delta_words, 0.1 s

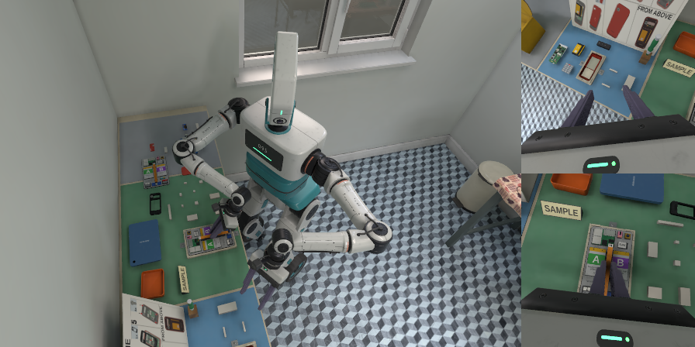R -142 1253 693, -46 88 -13, -27 0 96, 11. L 27 1139 386, -32 86 -38, -76 0 65, 70. Base. Camera 2122, 4 77 63, 100 -5 0

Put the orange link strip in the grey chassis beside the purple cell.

R left 5 down 5 near 1 close 2 L right 0 B500500500
